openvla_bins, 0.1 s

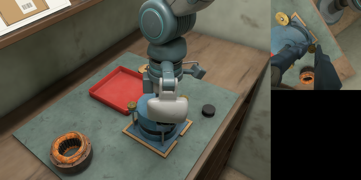R 66 81 539, 4 83 56, -6 56 -82, 24. Camera 545, -6 -74 -66

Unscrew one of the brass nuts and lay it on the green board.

130 128 128 126 96 100 1
